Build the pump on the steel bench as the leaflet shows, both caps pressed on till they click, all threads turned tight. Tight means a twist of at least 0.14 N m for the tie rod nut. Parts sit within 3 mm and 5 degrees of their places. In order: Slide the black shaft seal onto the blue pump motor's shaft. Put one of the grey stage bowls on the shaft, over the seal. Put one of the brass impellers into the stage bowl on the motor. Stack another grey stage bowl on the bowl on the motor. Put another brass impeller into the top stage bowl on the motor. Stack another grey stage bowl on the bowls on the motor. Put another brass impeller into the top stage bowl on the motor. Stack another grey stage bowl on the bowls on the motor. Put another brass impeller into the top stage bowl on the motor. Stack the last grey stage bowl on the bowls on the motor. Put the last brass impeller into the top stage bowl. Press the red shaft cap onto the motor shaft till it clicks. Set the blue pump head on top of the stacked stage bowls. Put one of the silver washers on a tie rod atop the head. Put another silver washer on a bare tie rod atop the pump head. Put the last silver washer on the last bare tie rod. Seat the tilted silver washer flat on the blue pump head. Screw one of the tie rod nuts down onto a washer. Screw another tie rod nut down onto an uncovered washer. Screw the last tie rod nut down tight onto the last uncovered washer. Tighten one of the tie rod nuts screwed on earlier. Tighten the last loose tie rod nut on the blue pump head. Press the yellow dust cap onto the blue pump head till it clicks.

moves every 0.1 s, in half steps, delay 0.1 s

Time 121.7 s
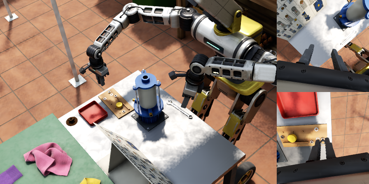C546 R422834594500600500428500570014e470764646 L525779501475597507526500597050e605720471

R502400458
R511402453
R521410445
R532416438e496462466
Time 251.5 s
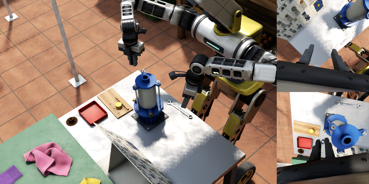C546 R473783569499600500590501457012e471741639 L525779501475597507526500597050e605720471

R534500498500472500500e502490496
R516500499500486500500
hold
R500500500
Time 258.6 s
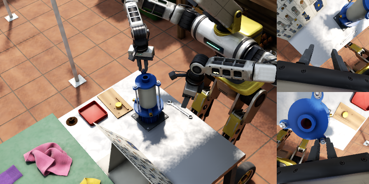C546 R482793568500600500401500514018e472736639 L525779501475597507526500597050e605720471

R500502500500394500500
R500502500500392500500
R500500500500392500500e498506500
R500500500500394500500
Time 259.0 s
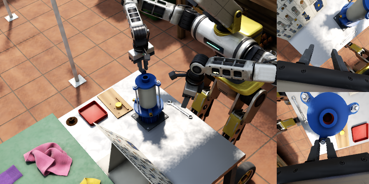C546 R481793568500600500421500439018e471739639 L525779501475597507526500597050e605720471

R500500500500394500500
R500500500500392500500
R500500500500392500500e498508498
R500500500500394500500
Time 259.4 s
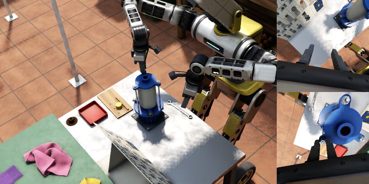C546 R482793568500600500490500401018e471741639 L525779501475597507526500597050e605720471

R500500500500394500500
R500500500500392500500e496510498
R500500500500392500500
R500500500502418500500
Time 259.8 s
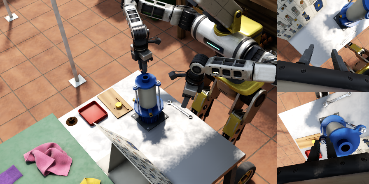C546 R481793568500600500556500417018e470743639 L525779501475597507526500597050e605720471

R500502500502460500500
hold
hold
R500500500500500500495
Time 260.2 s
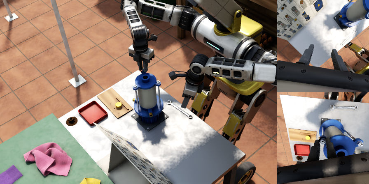C546 R482793568500600500583500444018e470745639 L525779501475597507526500597050e605720471

hold
R500500500500500500495
R500500500500500500496
hold
R500500500500500500496
R500500500500526500500e502494502
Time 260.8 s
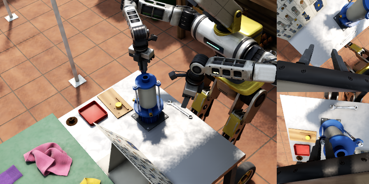C546 R482793568500600500583500445012e470745639 L525779501475597507526500597050e605720471

R500500500500568500500
R500500500500598500500e504488502
R500500500500608500500
R500500500500610500500
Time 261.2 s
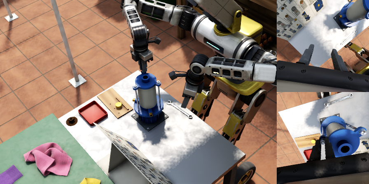C546 R482793568500600500552500415012e470743639 L525779501475597507526500597050e605720471

R500500500500610500500e504488502
R500500500500610500500
R500500500500608500500
R500500500500608500500e504488502
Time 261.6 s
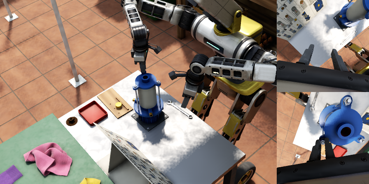C546 R482793568500600500472500404012e471741639 L525779501475597507526500597050e605720471

R500500500500610500500
R500500500500610500500
R500500500500608500500e506486500
R500500500500608500500
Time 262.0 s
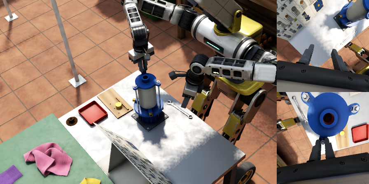C546 R482793568500600500411500455012e471739640 L525779501475597507526500597050e605720471

R500500500500610500500
R500500500500610500500
R500500500500610500500e506484498
R500500500500610500500
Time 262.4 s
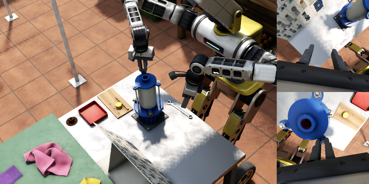C546 R481793568500600500406500534012e472737640 L525779501475597507526500597050e605720471

R500500500500608500500
R500500500500608500500e506484498
R500500500500610500500
R500500500500610500500
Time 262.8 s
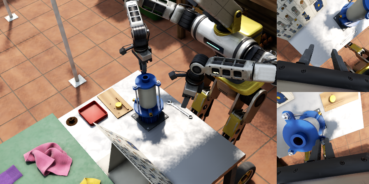C546 R481793568500600500461500592012e474733640 L525779501475597507526500597050e605720471

R500500500500610498500e508484498
R500500500500608498500
R500500500500608500500
R500500500500610500500
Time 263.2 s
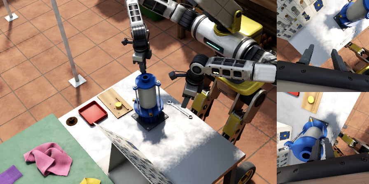C546 R481793568500600500541500591012e475730639 L525780501475597507526500597050e605720471

R500500500500610500500e510478497
R500500500500584500500
R500500500500540500500
hold
